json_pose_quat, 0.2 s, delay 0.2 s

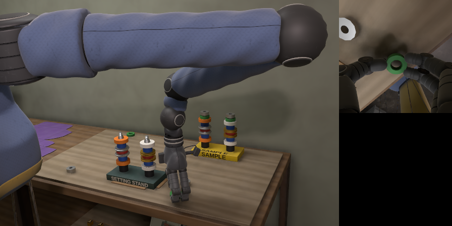R 453 -423 29, 0 0 -100, -81 -59 0, 29, tips 0 -27 158, 15 25 160, -15 26 160. Base. Camera -484 -818 612, 88 38 -29, 38 -92 -5
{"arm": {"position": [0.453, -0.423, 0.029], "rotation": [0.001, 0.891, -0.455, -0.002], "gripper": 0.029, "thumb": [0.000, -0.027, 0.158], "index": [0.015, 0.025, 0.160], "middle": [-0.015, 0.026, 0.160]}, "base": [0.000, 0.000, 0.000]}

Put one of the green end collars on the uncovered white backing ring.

{"arm": {"position": [0.465, -0.405, 0.110], "rotation": [0.001, 0.891, -0.454, -0.003], "gripper": 0.015, "thumb": [0.000, -0.019, 0.155], "index": [0.015, 0.016, 0.156], "middle": [-0.015, 0.019, 0.157]}}
